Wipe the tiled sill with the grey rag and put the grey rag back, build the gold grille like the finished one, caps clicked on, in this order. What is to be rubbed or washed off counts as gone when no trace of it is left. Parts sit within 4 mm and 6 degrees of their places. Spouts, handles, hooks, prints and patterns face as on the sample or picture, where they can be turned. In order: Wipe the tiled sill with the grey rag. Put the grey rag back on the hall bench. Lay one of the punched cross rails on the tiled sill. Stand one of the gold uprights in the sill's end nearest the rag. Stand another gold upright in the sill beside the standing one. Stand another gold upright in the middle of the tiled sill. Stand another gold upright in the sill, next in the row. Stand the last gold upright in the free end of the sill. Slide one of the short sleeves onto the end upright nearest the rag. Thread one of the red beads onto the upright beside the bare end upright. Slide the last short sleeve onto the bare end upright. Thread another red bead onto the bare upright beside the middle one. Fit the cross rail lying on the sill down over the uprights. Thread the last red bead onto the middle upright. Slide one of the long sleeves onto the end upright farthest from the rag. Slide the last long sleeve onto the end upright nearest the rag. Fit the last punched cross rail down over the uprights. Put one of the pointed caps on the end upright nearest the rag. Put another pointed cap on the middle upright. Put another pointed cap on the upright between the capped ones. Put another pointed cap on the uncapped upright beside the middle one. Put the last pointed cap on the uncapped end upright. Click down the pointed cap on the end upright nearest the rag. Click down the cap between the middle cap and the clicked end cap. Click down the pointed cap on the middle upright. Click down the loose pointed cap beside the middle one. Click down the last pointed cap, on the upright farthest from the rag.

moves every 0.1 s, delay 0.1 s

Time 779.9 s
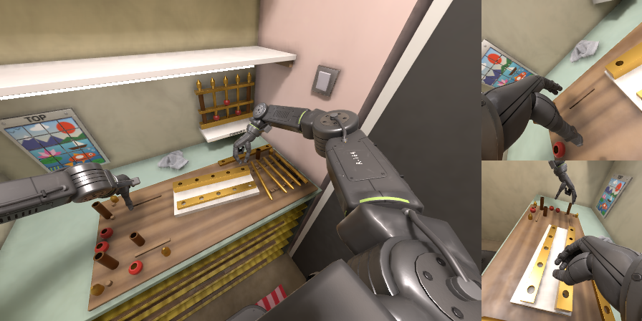C542 R500607372508591459401502487006t513531604i520551605m505549605r492534555l482533550e556551334 L406609330500600500547500412081t513511603i520411604m505410605r492466556l482467550e385536246

Rt500496500i501500500m500503500r500500501
R502498499502499500500t500489501i500507500m500509501r500500501
R504497499503499501500t500488501i500510501m500511501
R512502500507497502500i500508500
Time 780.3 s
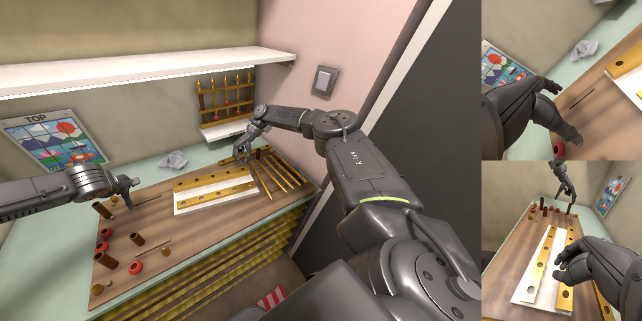C542 R500607372507591459401502487011t513528604i520551605m505552605r492534556l482533550e556551333 L406609330500600500547500412081t513511603i520411604m505410605r492466556l482467550e385536246

R521512502512495503500t500495500
R529523503517493504500
R535532503520491505500
R537537502521491506500
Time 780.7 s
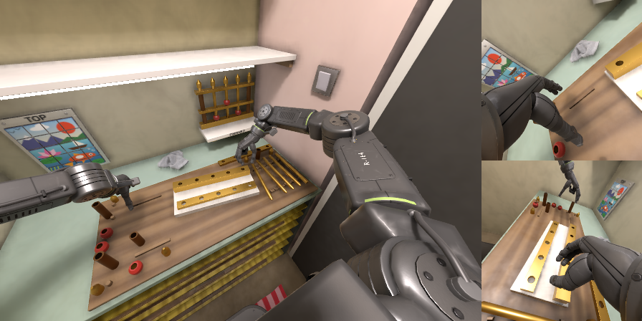C542 R504609373507594467401501483027t513520605i520559605m505560606r492534556l482533550e562551332 L406609330500600500547500412081t513511603i520411604m505410605r492466556l482467550e385536246

R537539501521491506500e533512488
R532537500519491505500e528510487
R525533499517492504500
R517527498513494503500
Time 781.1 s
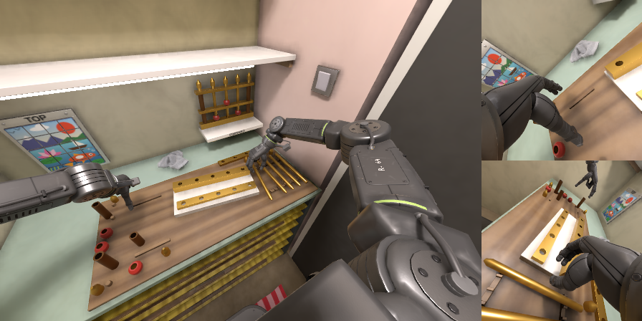C542 R516621375502599489403499474028t513519604i520559605m505560606r492534556l482533550e573554328 L406609330500600500547500412081t513511603i520411604m505410605r492466556l482467550e385536246

R510519498509496503500
R505512498
R502505499503499501500
hold
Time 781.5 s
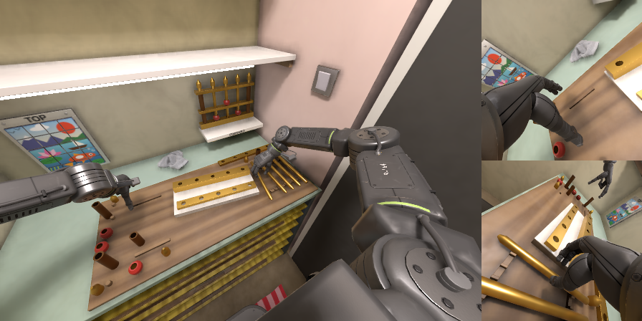C542 R521630376499600503405500468028t513519604i520559605m505560606r492534556l482533550e578557326 L406609330500600500547500412081t513511603i520411604m505410605r492466556l482467550e385536246

hold
hold
R499503499
R499507499
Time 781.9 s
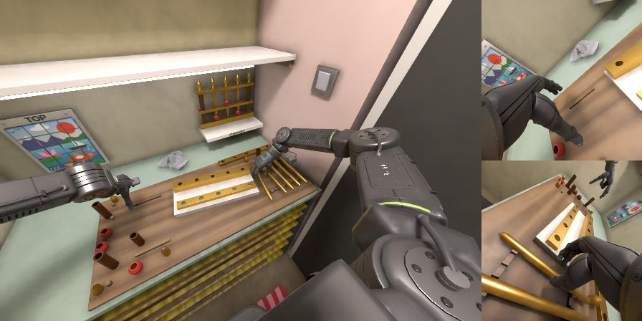C542 R521631376498600505406500467028t513519604i520559605m505560606r492534556l482533550e578557326 L406609330500600500547500412081t513511603i520411604m505410605r492466556l482467550e385536246

R499513500
R499516500
R499516500
R499512500
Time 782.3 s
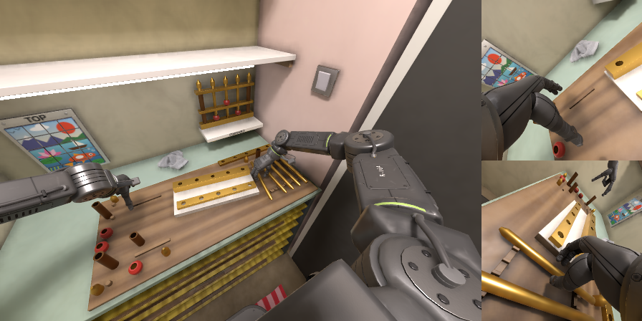C542 R521635376498600504406500467028t513519604i520559605m505560606r492534556l482533550e577559327 L406609330500600500547500412081t513511603i520411604m505410605r492466556l482467550e385536246

hold
Rm500501500
hold
Rt500503500i500498500m500498500
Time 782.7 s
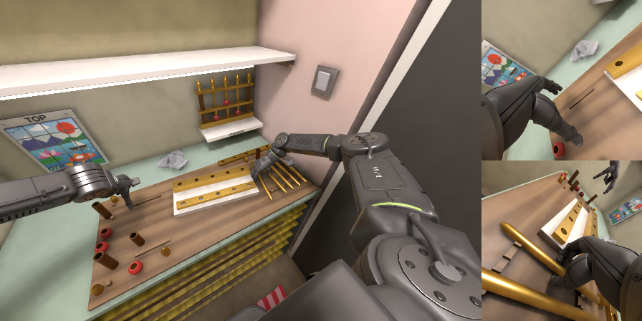C542 R521638377498600505406500467027t513519604i520559605m505558605r492534556l482533550e575561327 L406609330500600500547500412081t513511603i520411604m505410605r492466556l482467550e385536246

Rt500509500i500492500m500496500
Rt500510500i500490500m500496500
Rt500505500i500495500m500495500
Rt500500499i500498500m500496500
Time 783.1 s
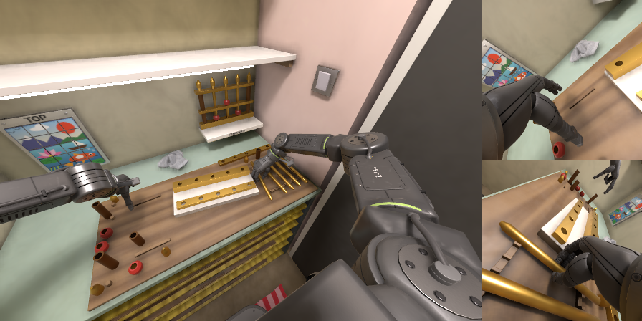C542 R521638376498600505406500467014t513526605i520552605m505554605r492534556l482533550e575561327 L406609330500600500547500412081t513511603i520411604m505410605r492466556l482467550e385536246

Rt500499500i499500500m500495500
Rt501506498i499497499m500499499r500500499l500500499
Rt501512497i499495498m500498498r500500497l500500498
Rt502516495i499493498m500496498
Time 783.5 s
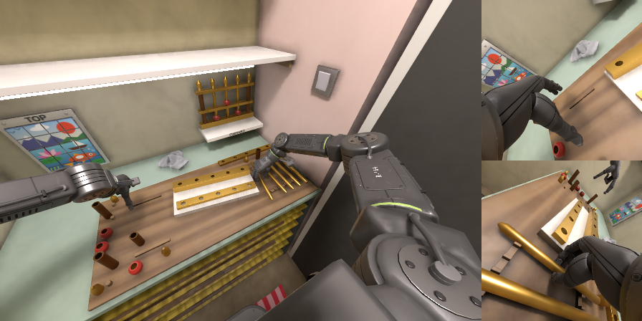C542 R521638376498600505406500467013t513526604i520551605m505552605r492534556l482533550e575561327 L406609330500600500547500412081t513511603i520411604m505410605r492466556l482467550e385536246

R500493498t501514496m500495498r500500497l501500498
R500488498l501500498
R500488499t501512496i499492497r500500498
Rr500500498l500500498
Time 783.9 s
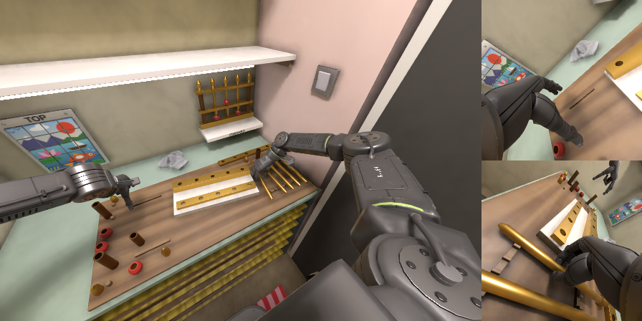C542 R521636376498600505406500467011t513528604i520552605m506552605r492534552l483533547e576561327 L406609330500600500547500412081t513511603i520411604m505410605r492466556l482467550e385536246

R500496499
Ri499493498r500500498l500500498
hold
Rr500500498l500501498
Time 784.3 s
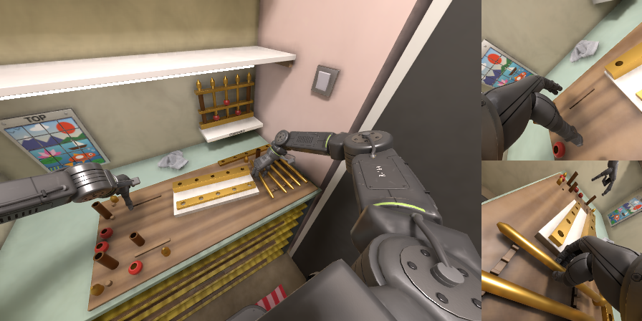C542 R521635376498600505406500467011t513528604i520551605m506552605r492534550l482533545e576560327 L406609330500600500547500412081t513511603i520411604m505410605r492466556l482467550e385536246

R499496498499501500500
R496484499495503500500e495494503
R492470499491505502500r500501499l500501499e494489504
R483460499486507503500e488487506
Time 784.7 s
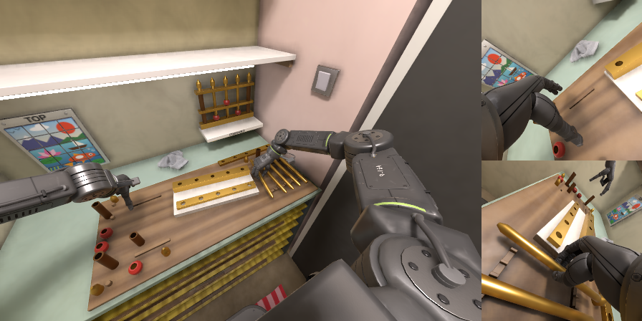C542 R520633376498600502405499469011t513528604i520551605m506552605r492534548l482534544e576559327 L406609330500600500547500412081t513511603i520411604m505410605r492466556l482467550e385536246

R475456498482509504500
R468458496479510504500
R463461496478511504500m499494497r499501499
R460465495478511504500
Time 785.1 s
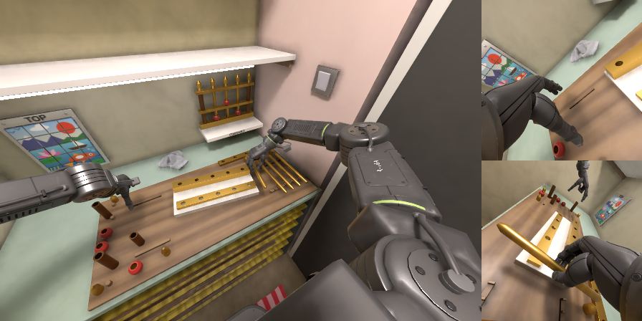C542 R514621376494599486403491478011t513528604i520551605m506552605r492534548l482535543e572555329 L406609330500600500547500412081t513511603i520411604m505410605r492466556l482467550e385536246

R458468495478511505500
R457471494478511505500e471509508
R456473493478511505500e472515507
R456476493478511505500e473517504
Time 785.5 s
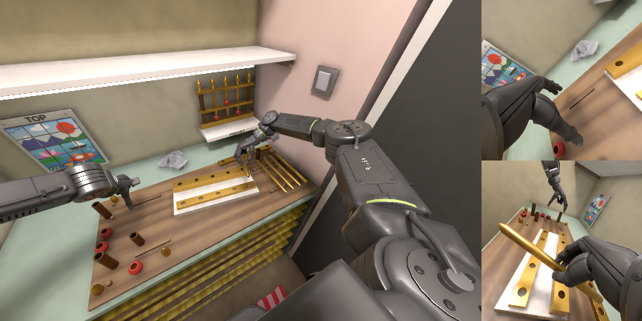C542 R499609374486591461402482495011t513528604i520551605m505552604r491535547l482535543e564556332 L406609330500600500547500412081t513511603i520411604m505410605r492466556l482467550e385536246

R456478493478511505500e472517504
R456480493478511505500e472518502
R456482492478511505500e473520501
R456484492478511505500e474519499
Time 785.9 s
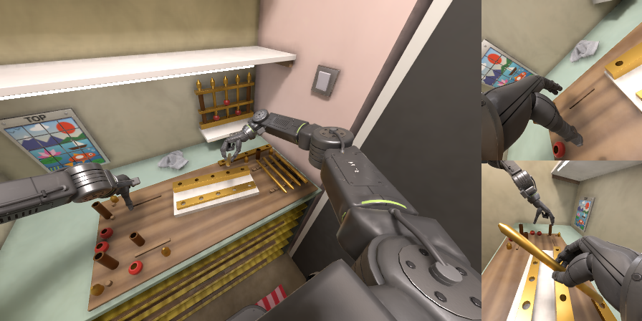C542 R484602371476578442403478511011t513528604i520551605m505552604r491535547l482535543e556561333 L406609330500600500547500412081t513511603i520411604m505410605r492466556l482467550e385536246

R457485491478512505500e476519501
R457487491478511505500e475519498
R457488491478511505500e475521497
R457490491478511505500e475522496
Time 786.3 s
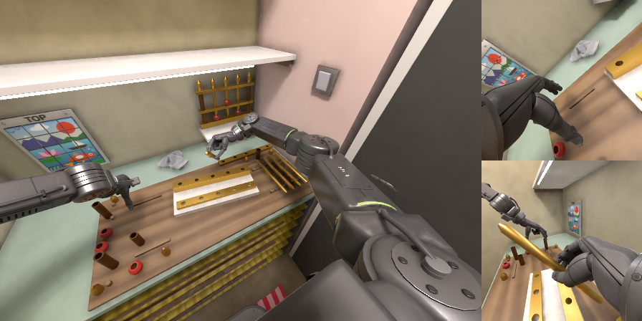C542 R470597368464561429407478528011t513528604i520551605m505551604r491535547l482535543e549567333 L406609330500600500547500412081t513511603i520411604m505410605r492466556l482467550e385536246

R457492491478511505500e476524493
R457493491478512505500e477525493
R458495490478511505500e477526490
R459497490478511505500e477526489
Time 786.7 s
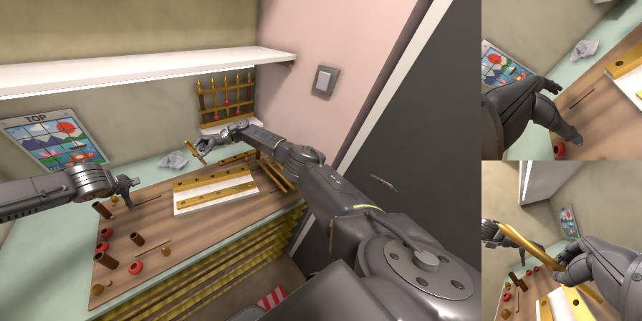C542 R456594366453540422412483544011t513528604i520551605m505551604r491535547l482535543e542574331 L406609330500600500547500412081t513511603i520411604m505410605r492466556l482467550e385536246

R460499489478511505500e477527488
R461503490478511505500
R464506490479511505500
R471510491481510504500t502512496i498492497m500496498r500501500e481523486
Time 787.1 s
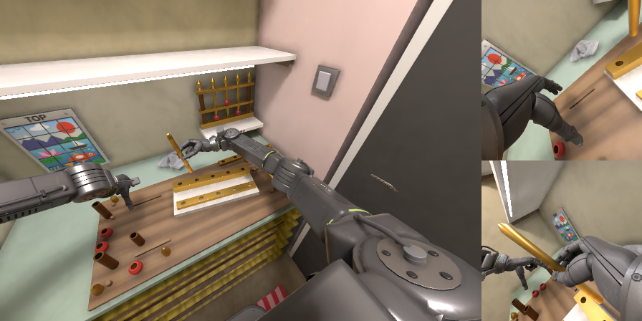C542 R444593363443521420418490556011t513528604i520551605m505551604r491535547l482535543e535582328 L406609330500600500547500412081t513511603i520411604m505410605r492466556l482467550e385536246

R478512492484508503500
R486511494488506503500
R492509496492504502500
R497505498
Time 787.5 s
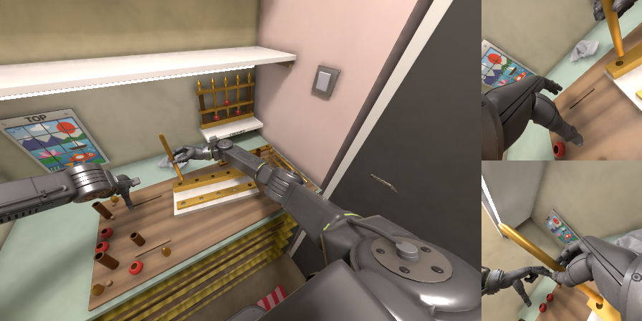C542 R435597361435502424424499565011t513528604i519551605m505551604r491536547l482535543e531589324 L406609330500600500547500412081t513511603i520411604m505410605r492466556l482467550e385536246

hold
hold
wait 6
R501500496499500501500
R500502495
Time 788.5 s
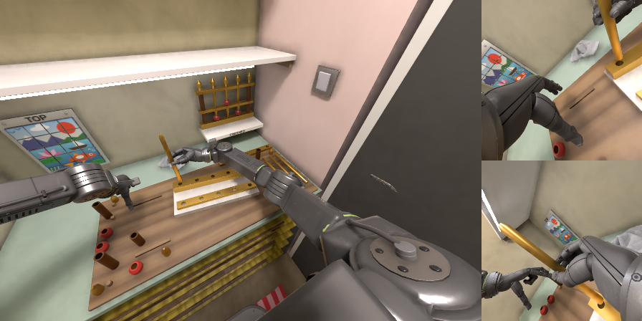C542 R435598361434500425425500566011t513528604i519551605m505551604r491536547l482535543e530590323 L406609330500600500547500412081t513511603i520411604m505410605r492466556l482467550e385536246

R500504495
R500505496499500501500
R500506497
R501506498
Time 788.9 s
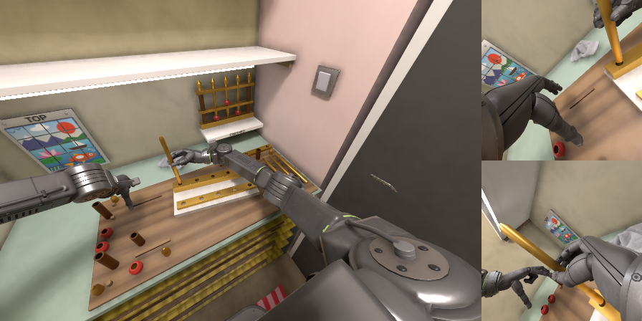C542 R434599360434499425425500566011t513528604i519551605m505551604r491536547l482535543e530591322 L406609330500600500547500412081t513511603i520411604m505410605r492466556l482467550e385536246

R501505498
R501504498
hold
hold
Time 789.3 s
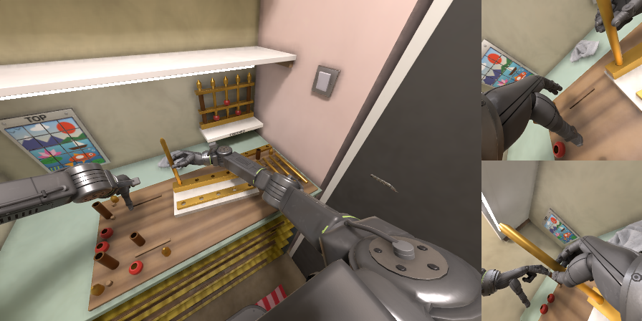C542 R434601360434498425425500566011t513528604i519551605m505551604r491536547l482535543e529592321 L406609330500600500547500412081t513511603i520411604m505410605r492466556l482467550e385536246

R501500499
hold
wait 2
R501502498
R501506499
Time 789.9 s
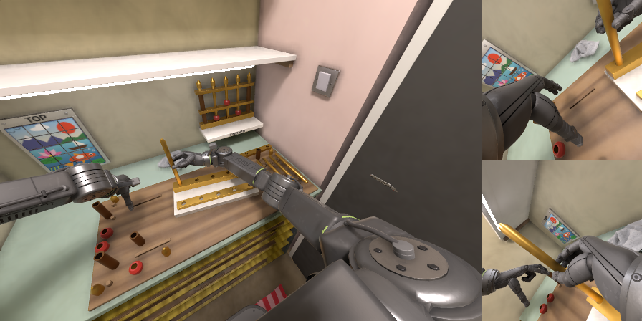C542 R434602360434498425425500566011t513528604i519551605m505551604r491536547l482535543e529592321 L406609330500600500547500412081t513511603i520411604m505410605r492466556l482467550e385536246

R501511499499500500500
R501515500
R501514499
R501511499499500501500t501509497i500494498m500497499
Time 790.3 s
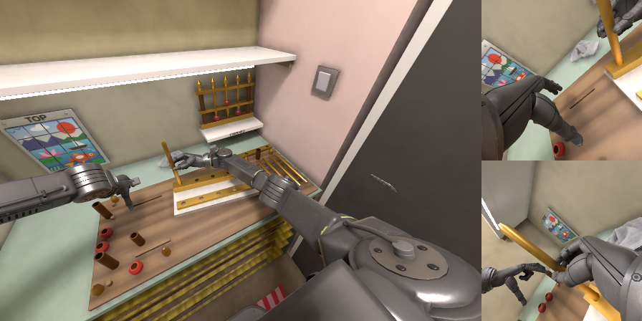C542 R434605360434497425425501566011t512528604i519551605m505551604r491536547l482535543e526592321 L406609330500600500547500412081t513511603i520411604m505410605r492466556l482467550e385536246

R501506498t500503499i500498499m500499500
R502503499t500499500i500501500m500501500
Rt500499500i499501500m500501500
Rt500499500i499502500m500502500
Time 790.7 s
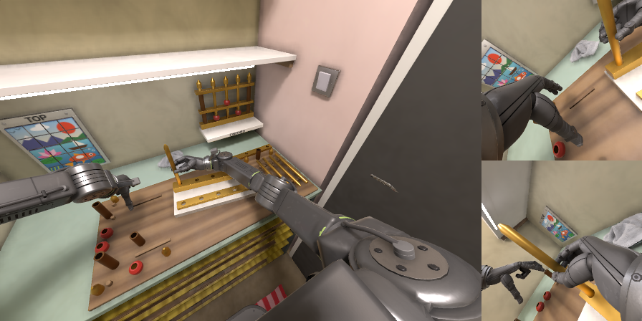C542 R434608360434496425425501566013t512526604i520552605m505552604r491536547l482535543e524592320 L406609330500600500547500412081t513511603i520411604m505410605r492466556l482467550e385536246

Rt500498500i500503500m500503500
Rt500495500i500505500m500505500r500499501l500500501
Rr500499504l501498502
Ri501503500m500502501r500499503l500498505
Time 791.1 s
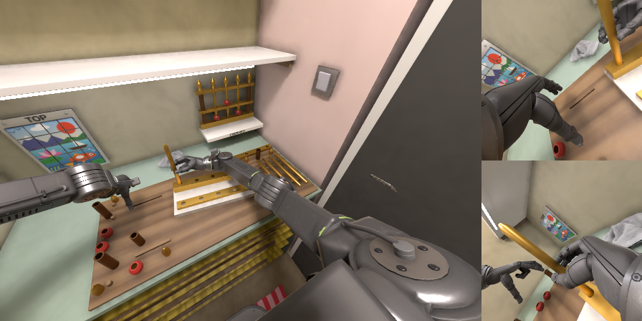C542 R434608360434496425425501566019t512524604i519555605m505556604r491536547l482535543e523592320 L406609330500600500547500412081t513511603i520411604m505410605r492466556l482467550e385536246

Rm500501501r500499505l500499503
R502498498500501500500r500499504
R504498501500503500500r500499504l501500501
R508498505500505499500r500500502l501500501
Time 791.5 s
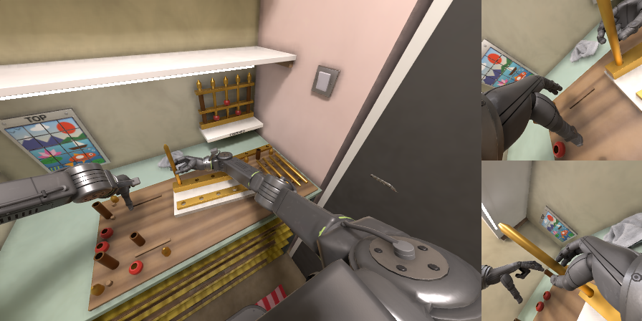C542 R434608360434496425425501566025t512521604i520558605m505558605r491534552l482533547e524592320 L406609330500600500547500412081t513511603i520411604m505410605r492466556l482467550e385536246

R515498512501508499500l500500501
R522498516503509498500t501498500i500502500m500501500r500500501l500500501
R525501515508503497500l500500501
R526503510513496496500i500501500m500501500l500500501
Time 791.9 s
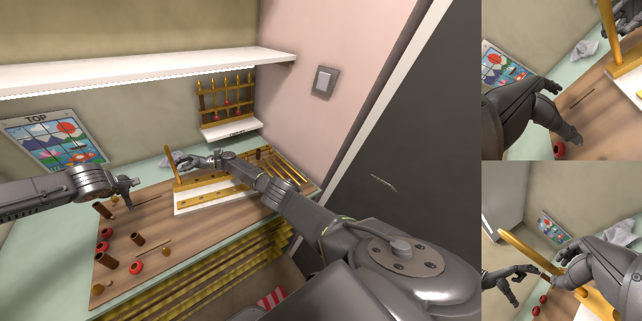C542 R437608363430497429429501570025t512521604i520558605m505558605r492534555l482533548e530594320 L406609330500600500547500412081t513511603i520411604m505410605r492466556l482467550e386536246

R527504504517489494500l500500501
R528504500518486493500
R529504497519485493500l501500501
R530503496519485493500
